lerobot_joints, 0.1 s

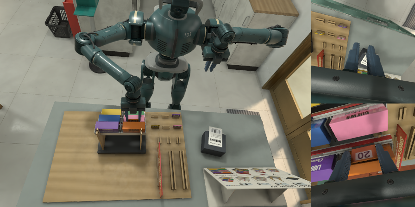R joints 107 43 -107 101 -91 73 -126, 519 -184 218, 26 2 -96, -8 100 0, 49. L joints 132 49 -93 122 -51 99 -100, 300 168 385, -1 -1 -100, -8 100 -1, 16. Torso joints 493. Base. Camera 984 -133 1086, -54 5 -84, -3 100 9
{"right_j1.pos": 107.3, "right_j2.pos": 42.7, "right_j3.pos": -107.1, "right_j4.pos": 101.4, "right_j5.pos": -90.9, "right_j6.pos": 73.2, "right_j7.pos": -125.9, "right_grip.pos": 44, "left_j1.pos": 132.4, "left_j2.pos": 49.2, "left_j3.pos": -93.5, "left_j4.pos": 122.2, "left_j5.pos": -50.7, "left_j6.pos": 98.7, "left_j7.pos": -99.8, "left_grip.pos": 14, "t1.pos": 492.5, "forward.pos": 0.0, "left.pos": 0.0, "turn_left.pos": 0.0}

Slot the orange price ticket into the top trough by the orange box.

{"right_j1.pos": 107.0, "right_j2.pos": 42.5, "right_j3.pos": -107.3, "right_j4.pos": 101.3, "right_j5.pos": -91.7, "right_j6.pos": 72.9, "right_j7.pos": -124.6, "right_grip.pos": 35, "left_j1.pos": 132.4, "left_j2.pos": 49.3, "left_j3.pos": -93.5, "left_j4.pos": 122.2, "left_j5.pos": -50.7, "left_j6.pos": 98.8, "left_j7.pos": -99.8, "left_grip.pos": 14, "t1.pos": 492.5, "forward.pos": 0.0, "left.pos": 0.0, "turn_left.pos": 0.0}
